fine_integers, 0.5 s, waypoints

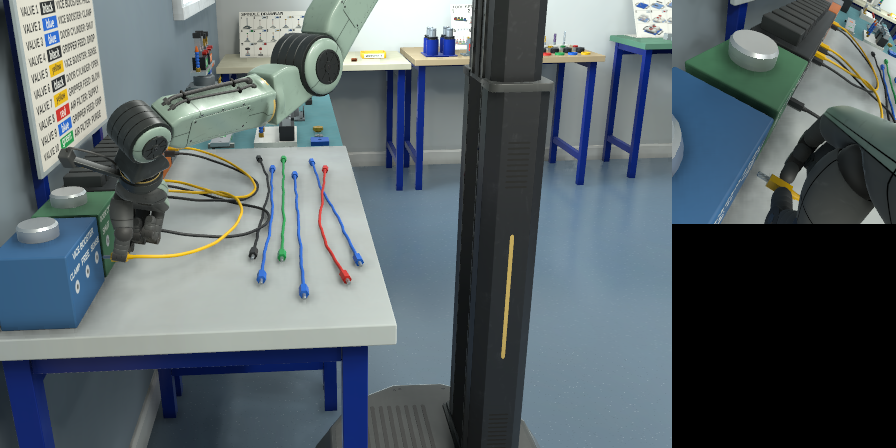R 584 347 898, 21 12 -97, 2 -99 -12, 1, tips 24 41 129, 25 68 131, 8 54 75, -14 52 67. Base. Camera 275 1443 1357, -3 -94 -35, -100 4 -1
58350,34743,89812,-30036,-187,-3164,57,2373,4135,12889,2465,6759,13111,797,5443,7547,-1364,5162,6710,0,0,0

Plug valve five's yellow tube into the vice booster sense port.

59113,34870,89775,-30035,-175,-3166,0,2583,5086,12451,2610,5864,12612,798,5446,7588,-1366,5159,6719,-5,0,0
